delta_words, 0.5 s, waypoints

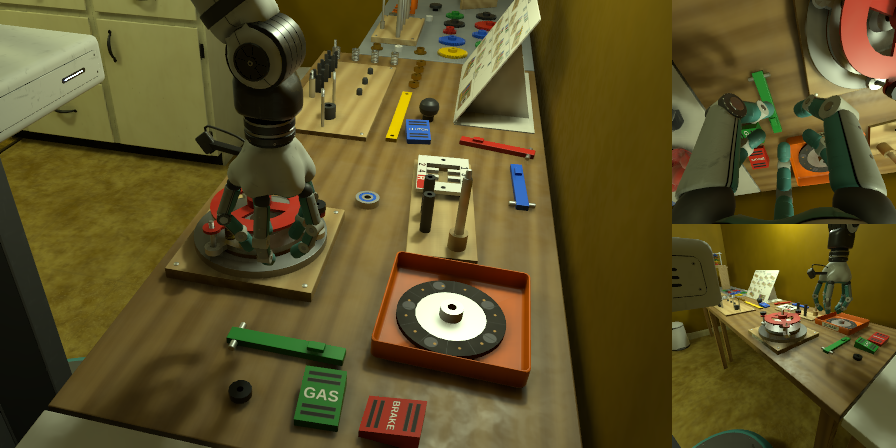R -70 461 634, 0 100 0, 99 0 14, 50, tips 0 -33 146, 31 -10 146, 19 27 146, -19 26 147, -31 -10 146. Camera 613, 1 56 83, 100 -2 0

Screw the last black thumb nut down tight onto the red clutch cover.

R left 34 down 18 near 114 ccw 33 open 1t500500500i500500500m500500500r500500500l500500500
